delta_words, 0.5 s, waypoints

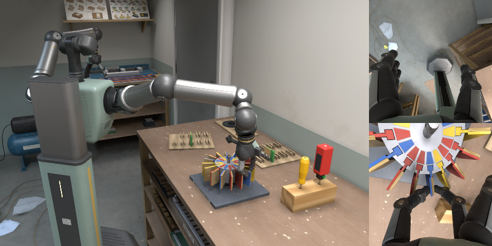R 235 571 994, 13 97 18, 70 -22 68, 2, tips 0 -8 143, 23 104 128, 0 12 147, -23 104 128. L -594 401 1976, 0 100 1, 97 0 -25, 126, tips 0 76 145, 23 -74 147, 0 -74 147, -23 -74 147. Base. Camera 678, 0 35 94, 100 1 0

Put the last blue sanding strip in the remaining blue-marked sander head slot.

R up 3 tipaway 0 open 3t500499501i500500500m500501500r500500500 L right 1 B500500500
